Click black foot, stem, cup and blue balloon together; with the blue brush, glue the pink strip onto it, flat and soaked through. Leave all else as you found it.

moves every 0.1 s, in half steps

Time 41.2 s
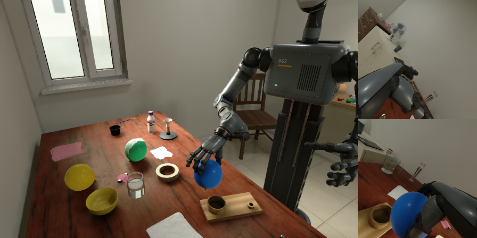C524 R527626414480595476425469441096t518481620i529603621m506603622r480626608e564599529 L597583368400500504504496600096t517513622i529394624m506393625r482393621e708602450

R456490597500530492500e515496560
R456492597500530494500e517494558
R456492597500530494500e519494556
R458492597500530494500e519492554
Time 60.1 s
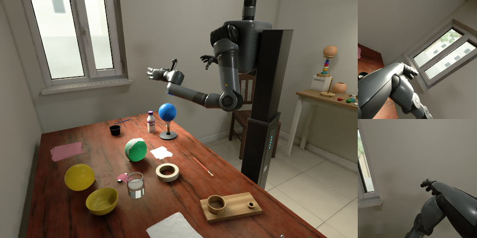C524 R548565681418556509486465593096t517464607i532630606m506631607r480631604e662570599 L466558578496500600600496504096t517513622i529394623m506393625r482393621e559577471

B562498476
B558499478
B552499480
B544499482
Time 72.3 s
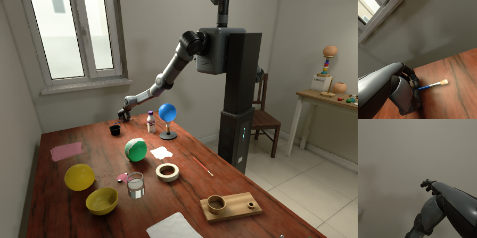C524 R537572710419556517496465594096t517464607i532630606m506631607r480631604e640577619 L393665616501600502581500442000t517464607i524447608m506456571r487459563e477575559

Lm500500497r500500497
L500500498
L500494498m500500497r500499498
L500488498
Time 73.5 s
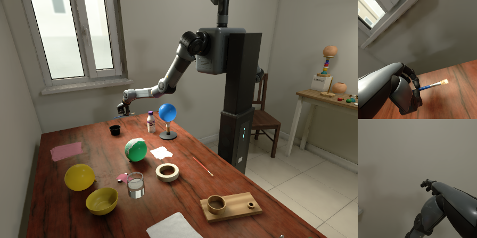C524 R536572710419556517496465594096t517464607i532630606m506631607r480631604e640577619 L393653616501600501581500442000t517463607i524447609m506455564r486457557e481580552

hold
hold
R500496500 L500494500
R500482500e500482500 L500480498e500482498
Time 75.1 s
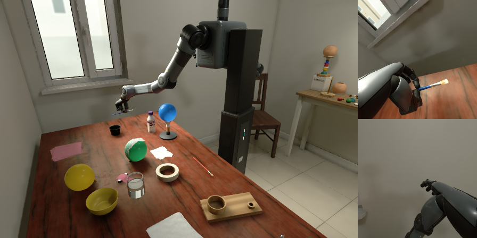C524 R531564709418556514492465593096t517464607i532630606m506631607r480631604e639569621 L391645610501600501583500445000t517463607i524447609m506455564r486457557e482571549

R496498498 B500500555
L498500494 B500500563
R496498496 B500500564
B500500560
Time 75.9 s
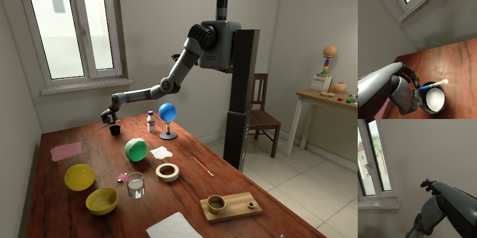C524 R491564692418556491467465588096t517464607i532630606m506631607r480631604e618569638 L384645559501600502595500469000t517463607i524447609m506455564r486457557e488571524

hold
hold
hold
R500500498
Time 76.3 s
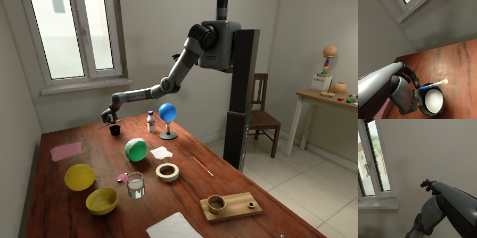C524 R492564692417556491467465588096t517464607i532630606m506631607r480631604e618569638 L384645560501600502595500469000t517463607i524447609m506455564r486457557e488571525

hold
hold
L506486490504492496500
L513470476508482490500
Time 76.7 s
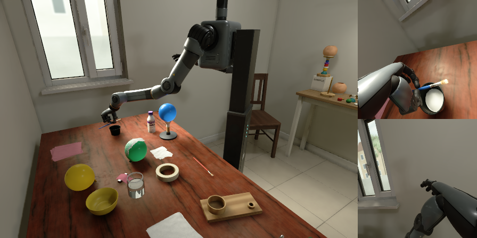C524 R492564693417556491467465588096t517464607i532630606m506631607r480631604e618569638 L385643558503600504596498473000t517463607i524447609m506455564r486457557e489572524

L521454462510472486500
L527444451514464482500
L529442447516460480500
L529444445514458478500e521510470
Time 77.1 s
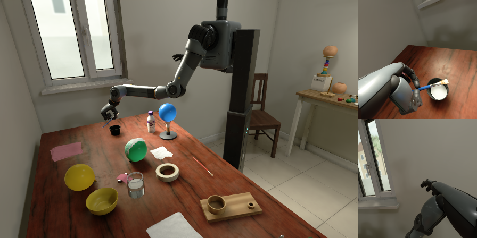C524 R492564692417556491467465588096t517464607i532630606m506631607r480631604e618569638 L391631548513598516599487499000t517463607i524447609m506455564r486457557e496576520

L529450447512458478500e515506470
L531454447514458480500
L531458447514458480500
L531464447512458480500e514504484
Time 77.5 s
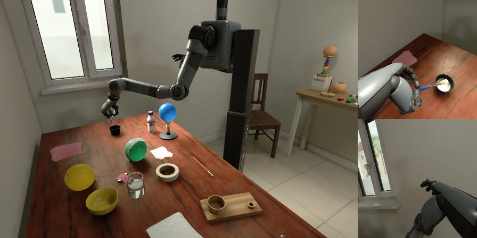C524 R492564692417556491467465588096t517464607i532630606m506631607r480631604e618569638 L398621537520593532591471528000t517463607i524447609m506455564r486457557e500578516

L531470447510456482500e513502474
L533476445508456482500e514504482
L533482445508456482500
L533486447508456482500e514504488
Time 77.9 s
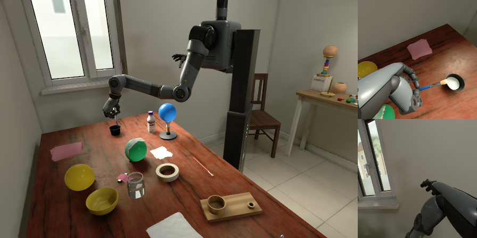C524 R492564692417556491467465588096t517464607i532630606m506631607r480631604e618569638 L405616525519588544573457554000t517463607i524447609m506455564r486457557e504579512

L535490447508456482500e516502478
L535494445506456484500e516502484
L535496445506456484500e516504490
L535498445504456484500e516502480
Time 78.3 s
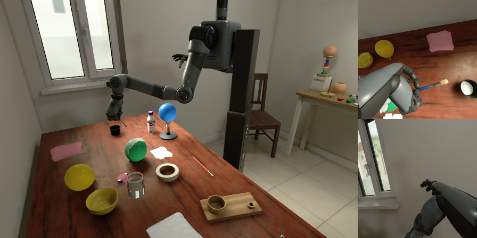C524 R492564692417556491467465588096t517464607i532630606m506631607r480631604e618569638 L413615514512583554545447572000t517463607i524447609m506455564r486457557e507579509

L535500445502456484500e516502482
L537500445502456486500
L537500445500456486500e516502496
L537502447500456486500e516498482
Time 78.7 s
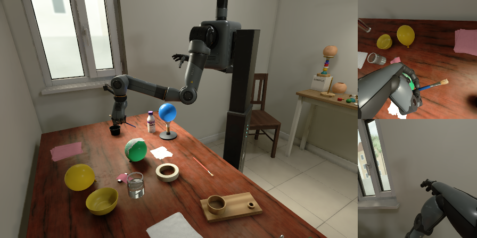C524 R492564692417556491467465588096t517464607i532630606m506631607r480631604e618569638 L421615502502582557513443581000t517463607i524447609m506455564r486457557e511580506

L537502445498454486500e516500482
L539506445498454486500
L539510447496456486500e512502496
L539514447494456486500e516498482
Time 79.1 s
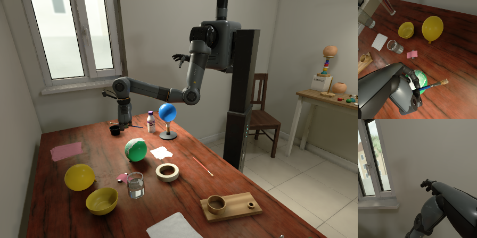C524 R492564692417556491467465588096t517464607i532630606m506631607r480631604e618569638 L429617490491584554478445581000t517463607i524447609m506455564r486457557e515580504

L539518445494454486500e516498484
L539522445494454488500e514500492
L541530445492456488500e518500486
L541538447490456486500e518498484
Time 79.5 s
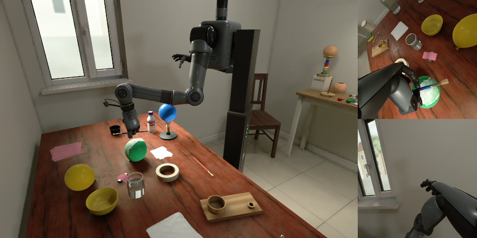C524 R492564692417556491467465588096t517464607i532630606m506631607r480631604e618569638 L437623478481588544447453570000t517463607i524447609m506455564r486457557e518580500

L541544447488456486500e512500492
L541548447486456488500
L543554447486456488500
L543558449486458488500
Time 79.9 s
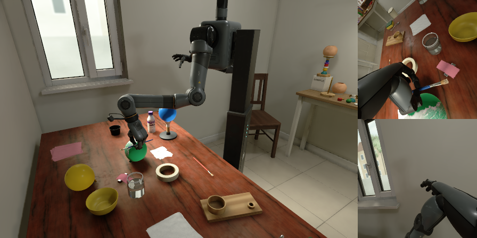C524 R492564692417556491467465588096t517464607i532630606m506631607r480631604e618569638 L446634465478593529422465552000t517463607i524447609m506455564r486457557e520580500

L537562455494464486500
L533564463504472486500
L522558482522488488500
L514550496534500491500
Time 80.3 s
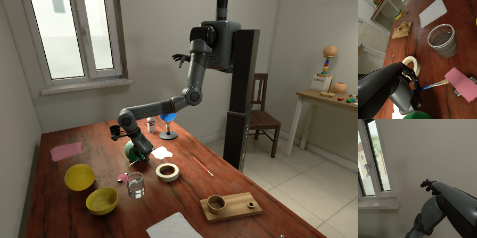C524 R492564692417556491467465588096t517464607i532630606m506631607r480631604e618569638 L452647459482592534411470536000t517463607i524447609m506455564r486457557e516579498

L504528502526502495500
hold
hold
hold
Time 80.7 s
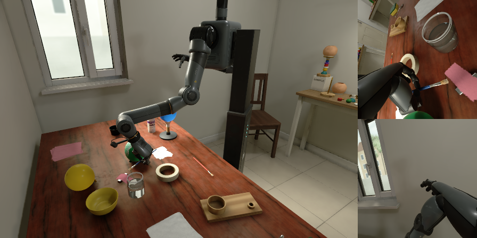C524 R492564692417556491467465588096t517464607i532630606m506631607r480631604e618569638 L453650460484590541411468534000t517463607i524447609m506455564r486457557e512578496

hold
hold
hold
L500514506500504498500
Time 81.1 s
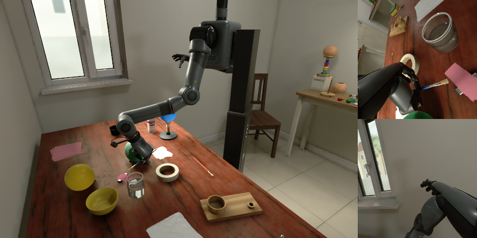C524 R492564692417556491467465588096t517464607i532630606m506631607r480631604e618569638 L453650460484590541411469534000t517463607i524447609m506455564r486457557e512578497

L498528512500506494500
L498532512498506494500
L498530510498504494500
L498526510
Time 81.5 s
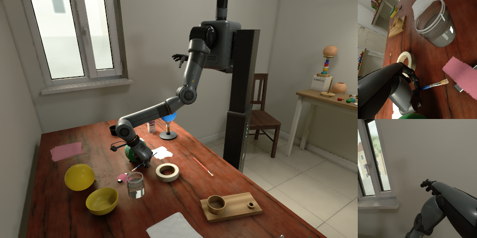C524 R492564692417556491467465588096t517464607i532630606m506631607r480631604e618569638 L453657462490591541411473538000t517463607i524447609m506455564r486457557e509577497

L500522508500500496500
L502518504500498498500
L500514504
L500508502
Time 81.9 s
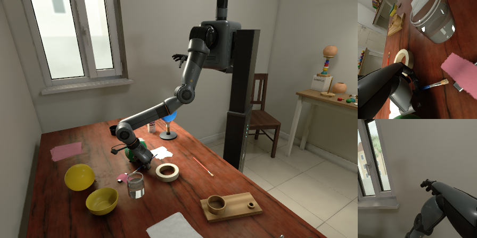C524 R492564692417556491467465588096t517464607i532630606m506631607r480631604e618569638 L453661463490591541411474537000t517463607i524447609m506455564r486457557e506577497

hold
hold
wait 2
L500502500
L500506500
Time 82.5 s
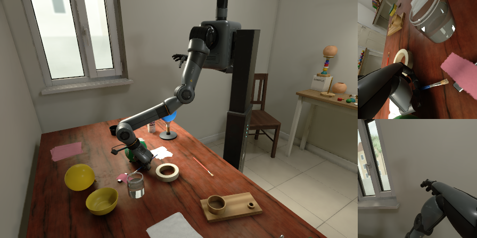C524 R492564692417556491467465588096t517464607i532630606m506631607r480631604e618569638 L453661463490591541411474537000t517463607i524447609m506455564r486457557e506576497

L498506498
L500506498
L500504500
hold
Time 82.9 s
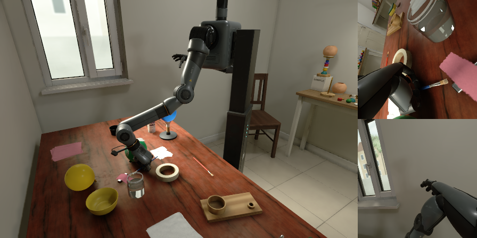C524 R492564692417556491467465588096t517464607i532630606m506631607r480631604e618569638 L453662463490591541411474537000t517463607i524447609m506455564r486457557e505576497

hold
hold
hold
L498500494498500500500
L494502490496498500500
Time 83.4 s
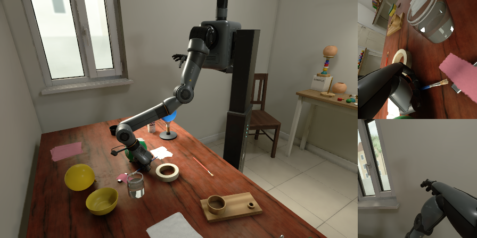C524 R492564692417556491467465588096t517464607i532630606m506631607r480631604e618569638 L452662462490591540411474537000t517463607i524447609m506455564r486457557e505576497

L490502488494496500500
L490502488492494500500
L488504488490494500500
L488506488488492498500
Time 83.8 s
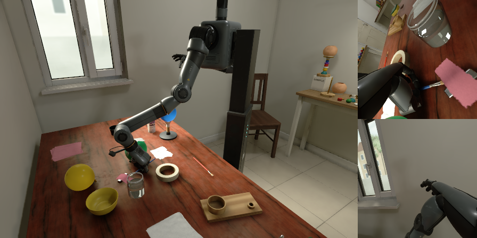C524 R492564692417556491467465588096t517464607i532630606m506631607r480631604e618569638 L450663460489594533409477535000t517463607i524447609m506455564r486457557e502575496

L486504488488490500500
L486504488490488502500
L488506490492488502500
L486504488492488502500
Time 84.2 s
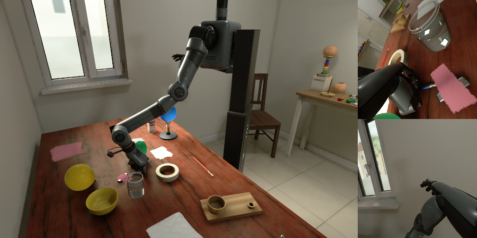C524 R492564692417556491467465588096t517464607i532630606m506631607r480631604e618569638 L447664457485596525406478528000t517463607i524448609m506455564r486457557e498573496

L486504488492488500500
L486506486494488500500
L484506486496490500500
L486506486496492500500
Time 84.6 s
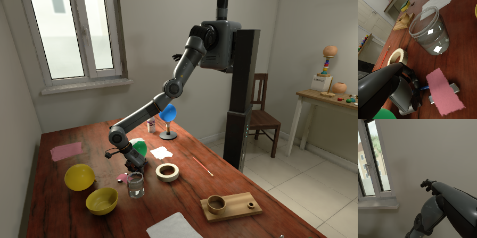C524 R492564693417556491467465588096t517464607i532630606m506631607r480631604e618569638 L444664454484597519404480521000t517463607i524448608m506455564r486457557e491569495

L492504492498494500500
L496504498
hold
hold
hold
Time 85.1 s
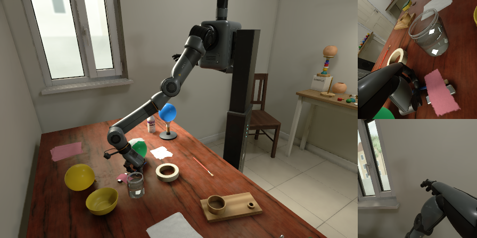C524 R492564692417556491467465588096t517464607i532630606m506631607r480631604e618569638 L443664453483597518404480519000t517463607i524448608m506455564r486457557e488567495

L496504504498496504500
L492504506492490506500
L492500508488490504500
L492496508486494502500
